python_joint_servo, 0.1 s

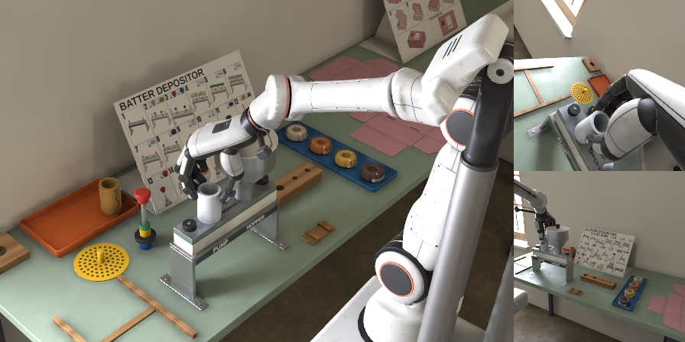R joints 4 -15 130 24 39 -65, 517 54 246, 6 0 -100, 90 44 5, 43, tips 21 35 176, 30 98 178, 6 99 178, -18 93 173, -39 95 156. Torso joints 494. Base. Camera -334 1040 1276, 48 -65 -60, -79 -61 3
arm.servo_j([0.078, -0.270, 2.273, 0.422, 0.684, -1.131])
arm.gripper.move(0.043)
arm.move_thumb(0.021, 0.035, 0.176)
arm.move_index(0.030, 0.098, 0.178)
arm.move_middle(0.006, 0.099, 0.178)
arm.move_ring(-0.018, 0.093, 0.173)
arm.move_little(-0.039, 0.095, 0.156)
torso.move(0.494)
base.move(0.000, 0.000, 0.000)

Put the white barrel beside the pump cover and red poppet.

arm.servo_j([0.078, -0.269, 2.277, 0.427, 0.680, -1.135])
arm.gripper.move(0.029)
arm.move_thumb(0.022, 0.042, 0.175)
arm.move_index(0.029, 0.093, 0.177)
arm.move_middle(0.006, 0.096, 0.177)
arm.move_little(-0.039, 0.096, 0.155)
